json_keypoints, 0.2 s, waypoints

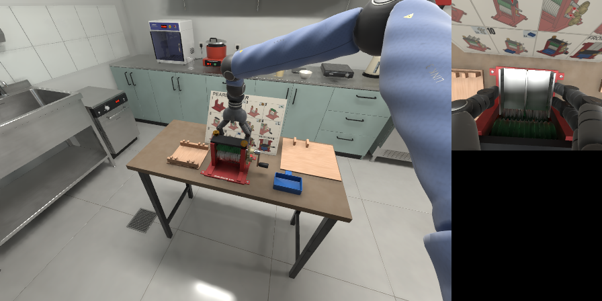R 882 -14 119, 0 0 -100, -25 -97 -1, 99, tips 0 -63 177, 15 58 178, -15 58 178. Base. Head 2 39. Camera 144 0 649, 77 3 -63, 4 -100 0
{"arm": {"points": [882.2, -14.3, 238.8, 897.2, 43.9, 119.1, 867.7, -71.3, 118.5], "thumb": [0.0, -63.2, 176.5], "index": [15.2, 58.3, 178.3], "middle": [-15.2, 58.2, 178.3]}, "base": [0.0, 0.0, 0.000], "head": [0.036, 0.680]}

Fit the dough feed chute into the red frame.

{"arm": {"points": [881.5, -14.3, 247.9, 897.5, 47.8, 128.2, 865.9, -75.2, 127.5], "thumb": [0.0, -67.7, 176.5], "index": [15.2, 63.8, 178.3], "middle": [-15.2, 63.7, 178.3]}}
